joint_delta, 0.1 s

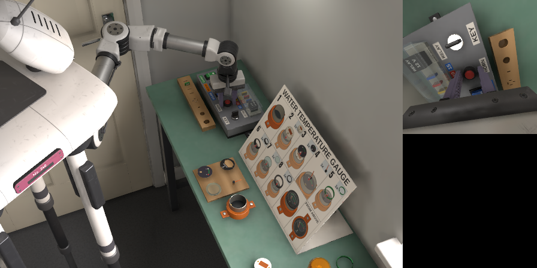R joints -35 97 97 97 84 82 67, 758 -122 64, 0 0 -100, -79 62 0, 34. Torso joints 612. Base. Camera -347 -982 1514, 49 44 -76, 64 -77 -3

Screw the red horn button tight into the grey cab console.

R504509509496488494233500 B500500500
